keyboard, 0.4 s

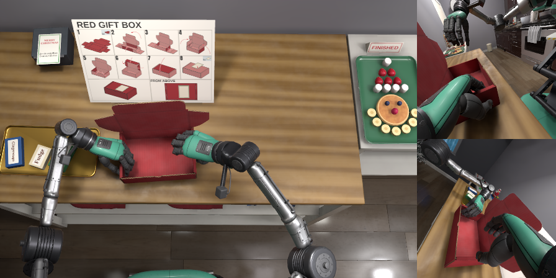R -52 1142 324, -24 96 15, -91 -28 32, 51, tips 15 14 125, 21 80 125, 4 80 125, -13 80 122, -28 84 110. L -267 1267 306, 20 88 -43, -98 22 -1, 3, tips 18 -42 121, 22 -61 125, 5 -59 124, -13 -58 122, -27 -58 109. Base. Camera 2164, 0 95 31, 100 0 0

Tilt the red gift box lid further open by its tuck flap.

R> a23 r59 w22 i5 e24 j9 z2 L> x3 little 0 2 -1
